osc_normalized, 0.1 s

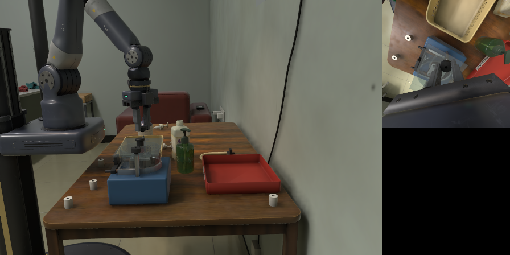R 364 -131 196, 0 0 -100, 70 72 0, 26. Base. Camera 505 -1097 414, 2 97 -23, 100 -2 -2

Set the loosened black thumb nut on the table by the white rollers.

[-0.040, -0.047, 0.017, -0.001, -0.001, -0.195, 1.00, 0.000, 0.000, 0.000]
